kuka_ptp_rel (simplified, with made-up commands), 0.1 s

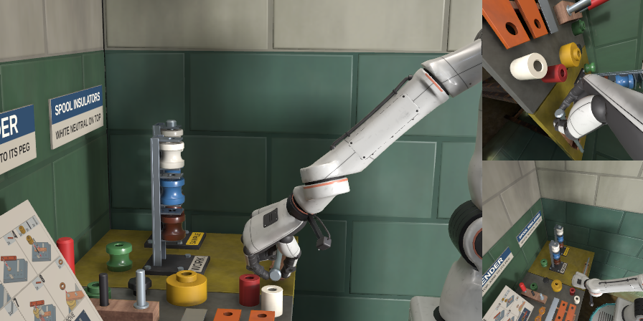R joints -5 -8 142 -76 34 34, 479 -90 32, -8 -57 -82, 99 7 -14, 9, tips 22 46 176, 22 88 177, 9 63 95, -14 58 85, -30 57 76. Torso joints 438. Base. Camera 311 1323 570, 17 -97 -20, -99 -17 0

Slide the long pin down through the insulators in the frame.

GRIP(0.0)
SET_middle({middle_x 0.0, middle_y 0.1, middle_z -1.3})
SET_ring({ring_x -0.9, ring_y 0.4, ring_z -1.2})
SET_little({little_x -0.5, little_y 0.7, little_z -1.8})
